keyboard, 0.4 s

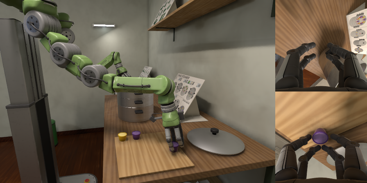R 162 358 597, 24 97 -8, 32 0 95, 50, tips 18 -33 147, 18 33 147, -18 8 147, -18 -8 147. L -100 218 1309, 36 92 -17, 84 -40 -38, 30, tips 18 23 147, 18 -23 146, -18 -23 147, -18 23 146. Base. Camera 1242, 0 21 98, 100 2 0

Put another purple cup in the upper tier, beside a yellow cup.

R> x29 thumb 0 12 0 index 0 -12 -1
